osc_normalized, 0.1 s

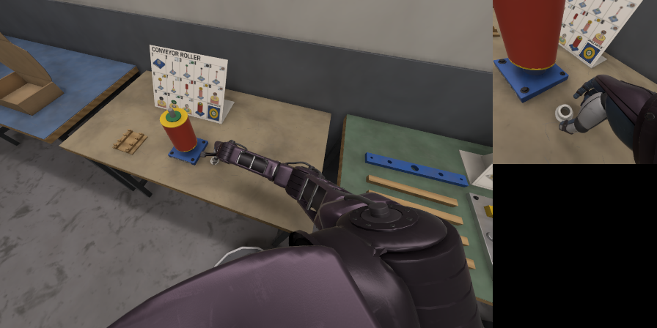R 572 -51 52, 12 35 -93, 95 -32 0, 33, tips 13 8 105, 13 71 106, 5 37 63, -8 34 56, -17 33 50. Base. Camera 115 -27 693, 49 -19 -85, -36 -93 0

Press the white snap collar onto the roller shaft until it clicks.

[0.020, 0.001, -0.053, 0.000, 0.000, 0.000, 0.17, 0.000, 0.000, 0.000, 0.000, 0.000, 0.000, 0.000, 0.000, 0.000, 0.000, 0.000, 0.000, 0.000, 0.000, 0.000, 0.000, 0.000, 0.000]
